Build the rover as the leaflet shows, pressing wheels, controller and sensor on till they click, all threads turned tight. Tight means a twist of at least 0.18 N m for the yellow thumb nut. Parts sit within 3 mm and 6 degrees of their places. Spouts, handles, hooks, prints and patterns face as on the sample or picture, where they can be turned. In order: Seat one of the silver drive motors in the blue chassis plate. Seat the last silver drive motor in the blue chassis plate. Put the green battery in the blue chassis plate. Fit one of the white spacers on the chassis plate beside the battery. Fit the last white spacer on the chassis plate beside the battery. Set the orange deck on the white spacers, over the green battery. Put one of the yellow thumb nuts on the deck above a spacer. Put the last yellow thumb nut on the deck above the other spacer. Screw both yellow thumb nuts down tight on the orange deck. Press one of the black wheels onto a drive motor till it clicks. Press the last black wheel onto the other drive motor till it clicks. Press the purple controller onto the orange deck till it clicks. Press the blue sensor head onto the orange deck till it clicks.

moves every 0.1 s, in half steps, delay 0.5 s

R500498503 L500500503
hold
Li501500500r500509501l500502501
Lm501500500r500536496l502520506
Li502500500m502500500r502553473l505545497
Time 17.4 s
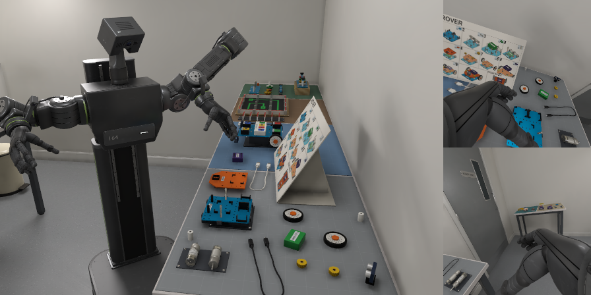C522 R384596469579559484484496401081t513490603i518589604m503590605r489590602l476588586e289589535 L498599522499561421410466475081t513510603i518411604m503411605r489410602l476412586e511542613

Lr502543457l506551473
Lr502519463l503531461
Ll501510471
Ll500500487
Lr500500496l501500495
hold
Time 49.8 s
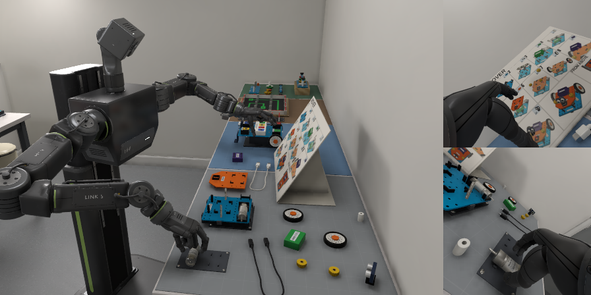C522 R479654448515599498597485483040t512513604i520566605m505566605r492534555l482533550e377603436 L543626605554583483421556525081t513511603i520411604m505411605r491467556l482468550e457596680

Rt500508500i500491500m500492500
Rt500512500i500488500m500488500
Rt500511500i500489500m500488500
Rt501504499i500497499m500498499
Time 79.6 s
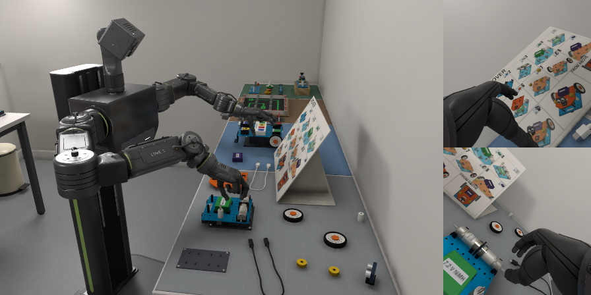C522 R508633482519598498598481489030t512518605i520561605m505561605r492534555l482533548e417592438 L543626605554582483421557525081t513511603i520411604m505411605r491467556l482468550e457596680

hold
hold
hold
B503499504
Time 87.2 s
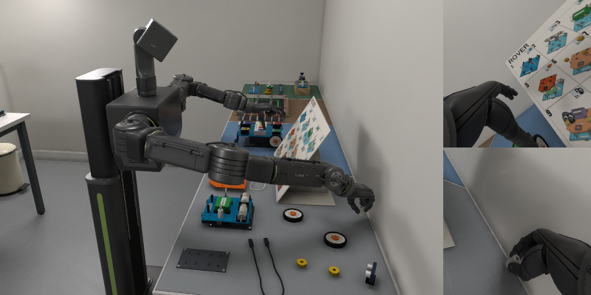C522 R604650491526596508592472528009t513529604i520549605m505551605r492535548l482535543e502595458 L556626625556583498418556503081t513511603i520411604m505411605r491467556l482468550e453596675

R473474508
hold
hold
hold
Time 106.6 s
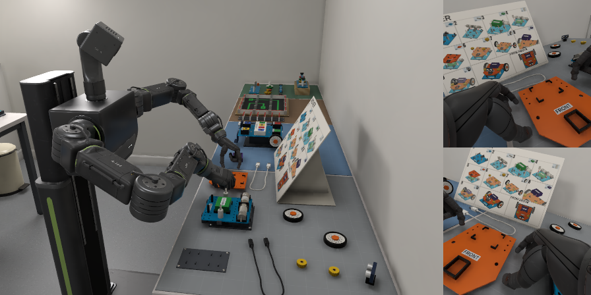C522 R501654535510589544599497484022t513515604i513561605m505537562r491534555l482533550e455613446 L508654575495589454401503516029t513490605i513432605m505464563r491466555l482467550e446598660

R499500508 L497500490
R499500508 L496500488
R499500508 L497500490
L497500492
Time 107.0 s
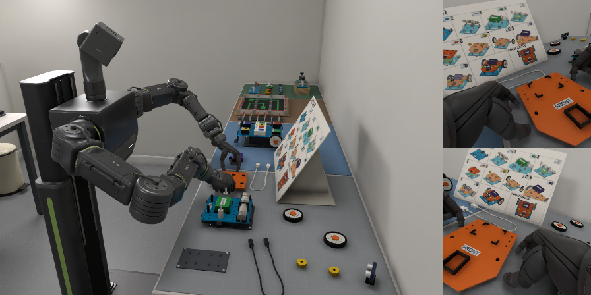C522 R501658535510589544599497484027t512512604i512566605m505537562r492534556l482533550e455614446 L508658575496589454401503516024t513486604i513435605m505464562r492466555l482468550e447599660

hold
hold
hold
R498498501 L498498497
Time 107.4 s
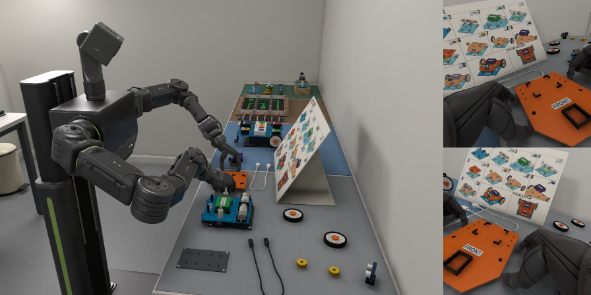C522 R501658537510589544599497484029t512511604i512567605m505537562r492534556l482533550e456615447 L507659574496589455401503516029t513489604i513432605m505464562r492466556l482468550e448599659

R500496503 L499494496
R500490503 L498490494
R500482503 L498480494
R498460501t501500501i501500501 L496458495
R498438497 L497436492
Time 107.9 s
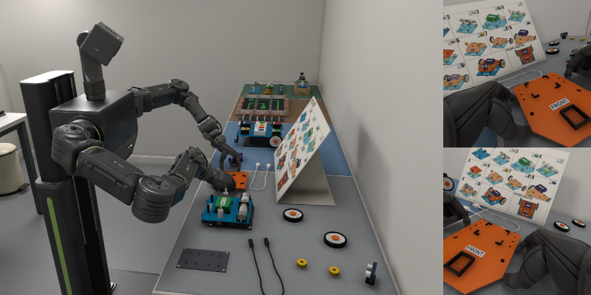C522 R501658538510589544599497484028t512511604i512567605m505537562r492534556l482533550e456615448 L507659573495589454401503516028t513489604i513432605m505464562r492466556l482468550e449599659

R496420485e502452486 L496422481
R497418470t502500500i501500500e493448470 L496420465t501500501
R497428450e478452454 L495428444i501501500
R497442432e464460442 L496442428
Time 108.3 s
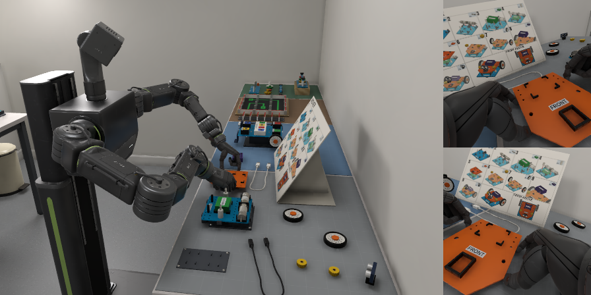C522 R502657538510589544599497484029t512511604i512567605m505537562r492534556l482533550e456615448 L507657572495589455401503516029t512489604i512432605m505464562r492466556l482468550e449599659

R496458418t503500500e450472433 L495458414t502500500
R496472411e440478430 L495474406
R496484408e434484432 L494484402i501500500
R495490406e430486437 L494492402t503500499
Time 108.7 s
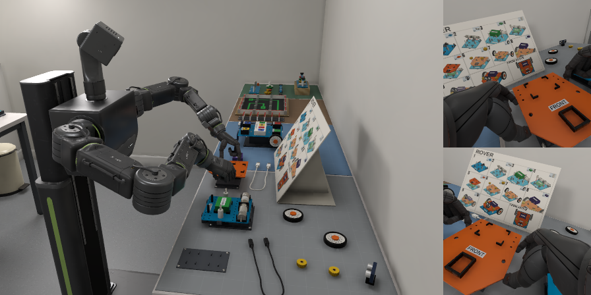C522 R501644535510589544599497484029t512511605i512568606m505537562r492534556l482533550e456608446 L507644569496589454401503516029t511489605i512432605m505464562r492466556l482468550e449596659

R495496406e426490438 L494496402e574492422
R495496406t503500499e424494445 L494498402t503500500
R495498406e422494449 L494498402
R495498406e425488456 L494498402
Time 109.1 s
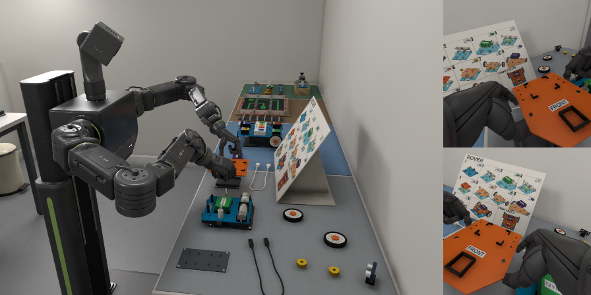C522 R501638521510589544599497484029t512511605i513568605m505537562r492534556l482533550e449603435 L507638555496589455401503516029t511489605i512433605m505464562r492466556l482468550e459593652

R495502406t502500500 L494500402
R496504408 L494502405
R496510418 L494510415t503499500
R497518432 L494518429
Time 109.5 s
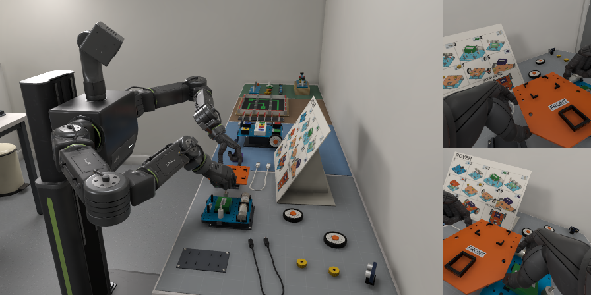C522 R501637507510589544599497484029t513511605i512568605m505537562r492534556l482533550e436601424 L506637541495589455401503516029t512489604i512432605m505464562r492466556l482468550e472592639

R497520460 L495520454i501500501
R498516481t502500501 L498518477e510508473
R499512498 L498514494
R500508503 L497510500
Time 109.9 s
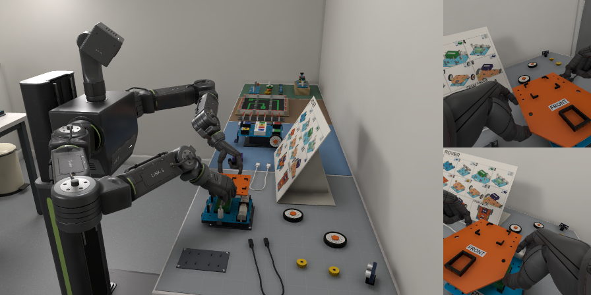C522 R500638491510589544599497484029t513511604i512568605m505537562r492534556l482533550e423599417 L506637525495589455401503516029t512489604i512432605m505464562r492466556l482468550e481592624

R498506504 Li501501500
hold
Rt501500500 Lt502500500
Li501501499
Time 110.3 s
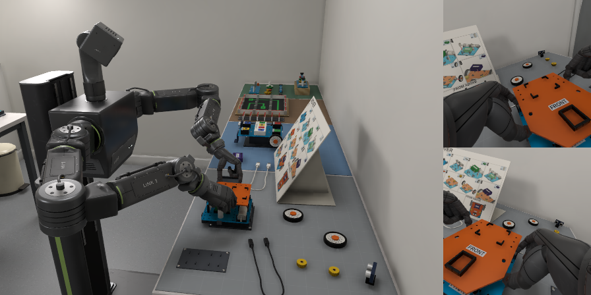C522 R500641481510589544599497484029t513511604i512568605m505537562r492534556l482533550e416599415 L506641516496589455401503516028t513489604i513432606m505464562r492466556l482468550e484594615

hold
hold
R499500506499500498500 L497504500499502498500t502500501
R499502506498500497500 L498506501498500497500
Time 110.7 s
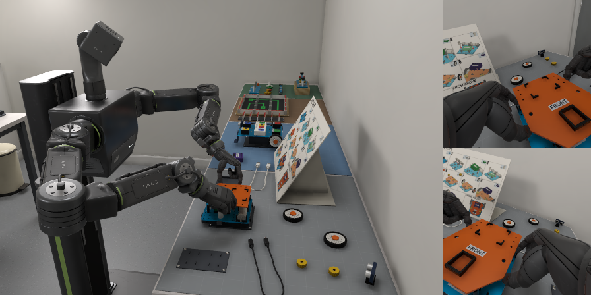C522 R500642481510589544599497484029t513511605i512568605m505537562r492534556l482533550e416599415 L506642516496589455401503516028t513489604i513432606m505464562r492466556l482468550e485595615

R499504506t502501500 L498508501498500497500
R499504506498500497500i501500500 L496508501
R499506506i501500499 L497508500
R498506504 L497508500t502499500i500500501
R498508504 L497508500
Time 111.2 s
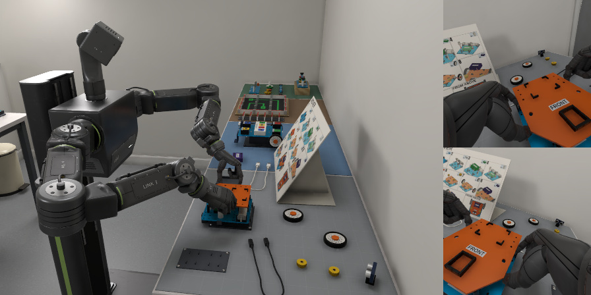C522 R500642481510589544599497484029t512511605i512568605m505537562r492534556l482533550e416599415 L506642516496589455401503516028t513489604i513433605m505464562r492466556l482468550e485595615

R498506504i501500500 L497508500t502499499
Lt502500499
Li501500500
Rt501500499i501499501
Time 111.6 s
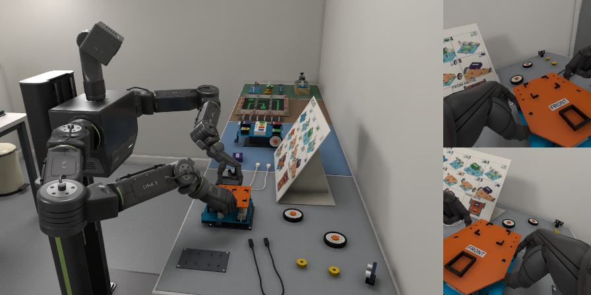C522 R500643482512590543599495484028t512511605i513568605m505537562r492534556l482533550e416600415 L506644516497589454401505516029t513489605i513433605m505464562r492466556l482468550e484596615

hold
Rt501499500
Rt501499500 Lt501500500
R498502504 L497502500
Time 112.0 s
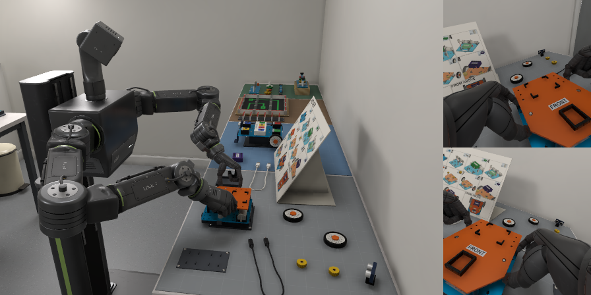C522 R500645482512590543599495484028t513511605i513568604m505537562r492534556l482533550e416601415 L506645516497589454401505516028t513489605i512432606m505464562r492466556l482468550e484597615

R498508504 L497508500
R498512504 L497514500
R500514503 L497516500
R500514503t501500501 L497514500
R500512503 L497512500
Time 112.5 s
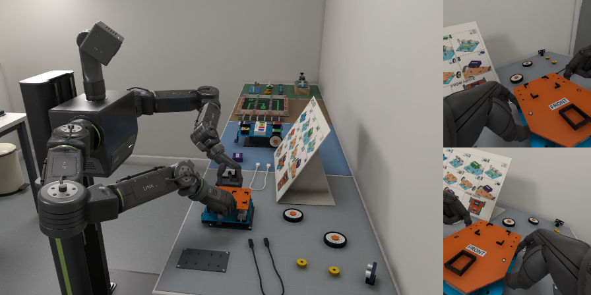C522 R500645482512590543599495484029t513511604i513568605m505537562r492534556l482533550e416601415 L506645516497589454401505516029t513489604i513432606m505464562r492466556l482468550e484597615

R498508501t500500501 L497510502t501499501
R496506495 L499506508i500500499
R496502488 L501504514
R495500484i499500500 L501500522t499500500
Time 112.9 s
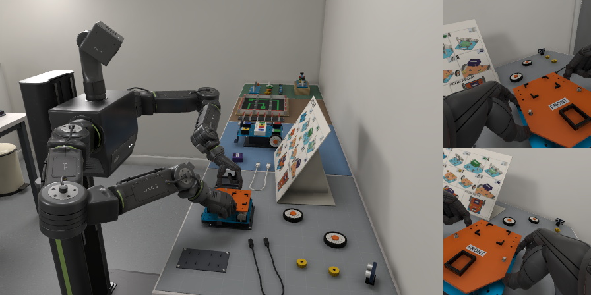C522 R500647482512590543599495484029t513511604i513567605m505537562r492534556l482533550e416601415 L506647516497589454401505516029t513489604i513433606m505464562r492466556l482468550e484599615

R495490484t500500499 L501490522
R496476485 L500476517i500500501e496478518
R498454491 L500454510
R498430497 L499432506
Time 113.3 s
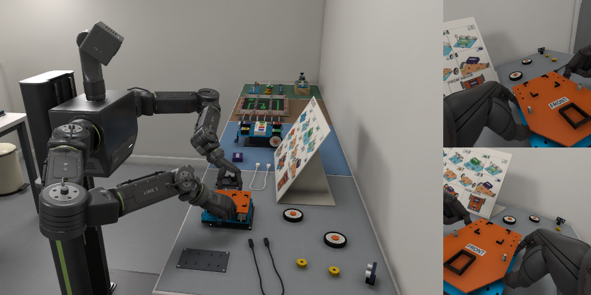C522 R500648481512590543599495484029t513511605i514567605m505537562r492534556l482533550e416602415 L506649516497589454401505516028t514489605i513433605m505464562r492466556l482468550e484600615

R497430500e499474498 L498430504
R497452502 L497452502
L498480501
hold
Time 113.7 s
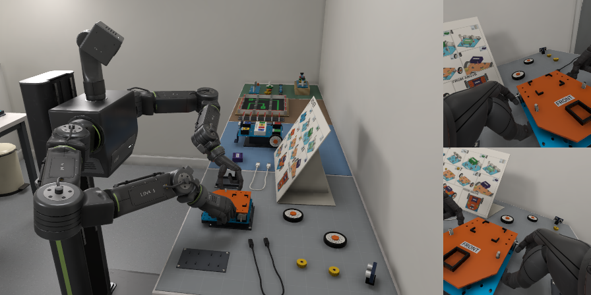C522 R499647478512590543599495484029t513511604i513567605m505537562r492534556l482533550e413601414 L506648519497589454401505516028t513489605i513432605m505464562r492466556l482468550e483599619

hold
hold
hold
hold
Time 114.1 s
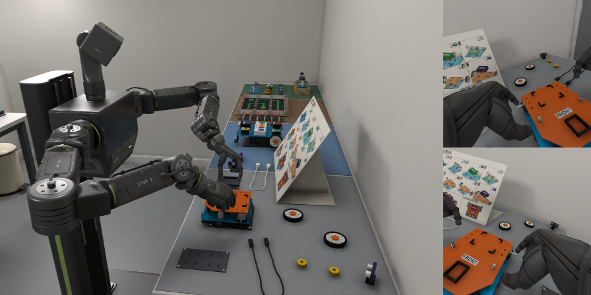C522 R499638478512590543599495484029t513511604i513567605m505537562r492534556l482533550e413598414 L506638520497589454401505516028t513489605i513433606m505464562r492466556l482468550e483592620

L498498504
R500498503
hold
R498498504
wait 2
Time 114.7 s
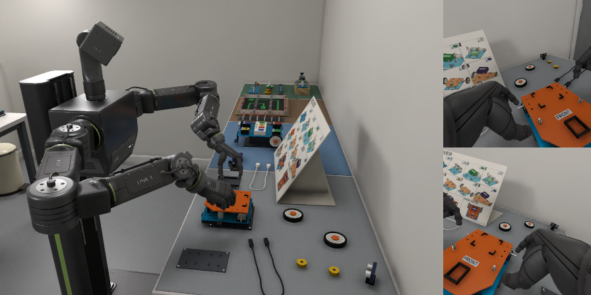C522 R499636478512590543599495484029t513511604i513567605m505537562r492534556l482533550e413597414 L506637520497589454401505516028t513489605i513433606m505464562r492466556l482468550e483592620

hold
Lt500501500i500499500m500500501
Lt500505501i501493501m499499510
Lt500513500i504486500m499489528
Lt500518499i505483499m499465539
Lt500516498i505487498m500454530
Lt500510498i504492498m501460513
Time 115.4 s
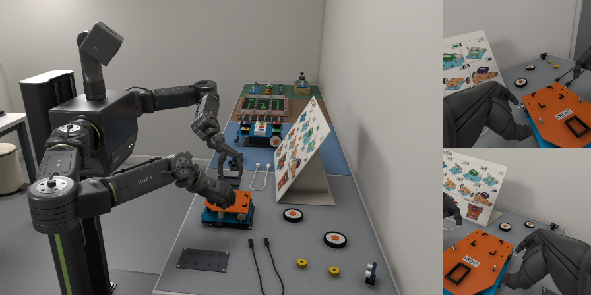C522 R499636478512590543599495484029t513511604i513567605m505537562r492534556l482533550e413597414 L506637520497589454401505516028t513489605i513433606m505464562r492466556l482468550e483592620

Lm501477502
hold
hold
Ri500501500m500500501
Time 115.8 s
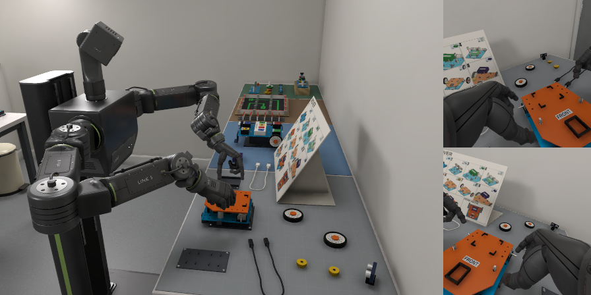C522 R499636478512590543599495484029t513511604i513567605m505537562r492534556l482533550e413597414 L506637520497589454401505516052t513501605i516419606m504453592r492466556l482468550e483592620

Rt499495501i501507501m499501510
Rt499487501i504515501m499511528
Rt500482500i505518499m499535539
Rt500484498i505513498m500546530
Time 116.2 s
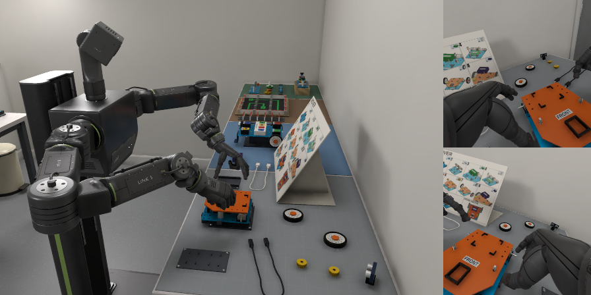C522 R499636478512590543599495484029t513511604i513567605m505537562r492534556l482533550e413597414 L506637520497589454401505516081t513510603i520411604m505412606r492466556l482468550e483592620

Ri504507498m501538513
Rt500496499m501523502
hold
hold
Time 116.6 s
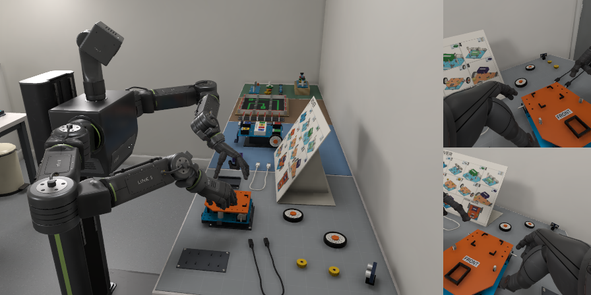C522 R499636478512590543599495484046t512502605i515580607m504541583r492534556l482533550e413597414 L506637520497589454401505516081t513511603i520411604m505411605r492466556l482468550e483592620

R518502484493500490500t500505501i500494501m500492500 L505494524501502484500t500495501i500510501m500505500
R538504467486502481500t500511501i500489501m500488500 L514490545504504469500t500489501i500515501m500511500
R557508450477504472500t500513501i500488501m500489500 L517486562507504460500t500487501i500514501m500511500
R568510441473504470500t500513500i500489500m500489500 L519486568509502456500t500487500i500512500m500511500e473502558
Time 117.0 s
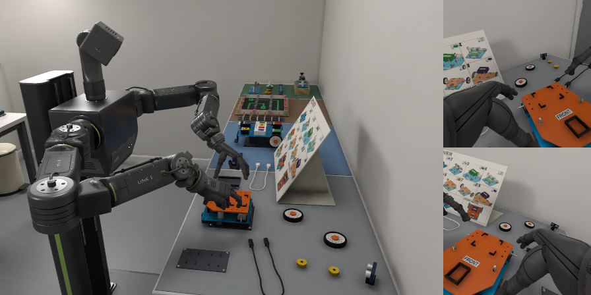C522 R499636478512590543599495484081t512489603i520589604m505587605r492534556l482533550e413597414 L506637520497589454401505516081t513511603i520411604m505411605r492466556l482468550e483592620

R578512431472506473500t500512500i500489500m500488500 L521486572509500456500t500488500i500505500m500512500e469504556
R585512426472506479500t500511500i500489500m500489500 L524484575511500454500t500494500i500504500m500505500e464508562
R590514423472508489500t500505500i500496500m500495500e549506516 L526484585511498454500t500496500i500502500m500505500e459510568
R592510423473508500500t500504500i500496500m500497500 L531480594512498456500t500495500i500503500r500500499e447510572
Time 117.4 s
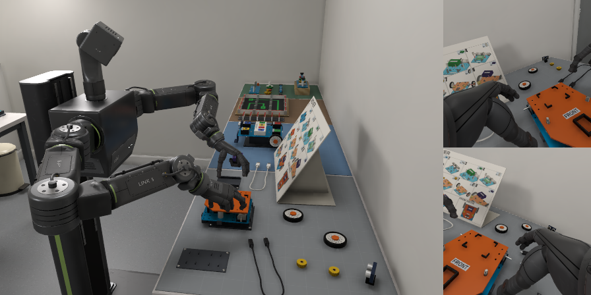C522 R503637474518591538598488484070t513497604i520580605m505580605r492534556l482533550e413598414 L508636524506589455403515517069t513503604i520423605m505419605r492466556l482468550e482592623

R594510422475508514500t501510498i500495499m500494498r500500499l500500499e547488520 L535478606513496460500t501484498i499508499m500508498r500500498l501499498e436504578
R592512426478508527500t500501500i500498500m500499500r500500499l500499500e588480541 L539476616518496467500t500497500i500502500m500503499r500500499l501500500e429502578
R588512431481506534500t500499500r501500500l500500501 L542474619519494476500t500504500i500498500m500499500r500500501
R580510437483504538500r500500501l500500501 L543474618521494484500r500500501l500500501
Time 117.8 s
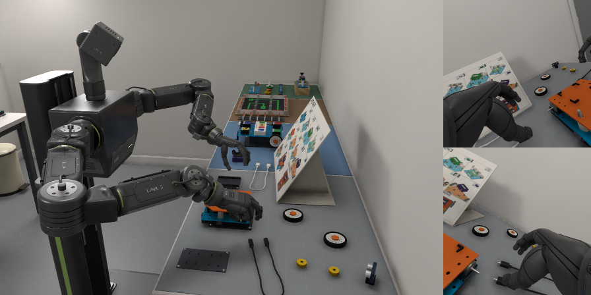C522 R515639464531592525595473484045t513510605i520568606m505567606r492534556l482533550e416600415 L512634535526587459409536519048t513491605i520431605m505430606r492466556l482468550e476593633

R566516448485504534500 L540476607521494492500
R550522460489502528500 L533478588519494496500e451486534
R530516477492502519500 L521486554e473488518
R514508489 L509492526
